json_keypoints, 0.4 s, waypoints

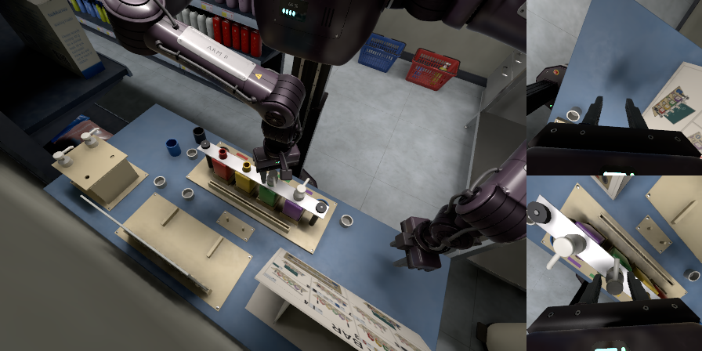R 350 36 145, 0 0 -100, 62 -78 0, 46. L 405 418 97, 0 -1 -100, 97 26 0, 41. Base. Camera 703 129 719, -51 -18 -84, -39 92 4
{"right": {"points": [349.7, 35.5, 264.8, 329.1, 61.5, 144.9, 370.2, 9.9, 144.8]}, "left": {"points": [405.1, 418.5, 217.3, 434.3, 425.8, 97.2, 375.3, 409.9, 97.4]}, "base": [0.0, 0.0, 0.000]}

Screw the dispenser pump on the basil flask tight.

{"right": {"points": [348.9, 35.3, 301.9, 316.2, 41.0, 181.9, 381.3, 30.0, 181.9]}, "left": {"points": [404.7, 418.7, 217.2, 434.0, 426.0, 97.1, 375.0, 410.1, 97.3]}, "base": [0.0, -0.1, 0.000]}
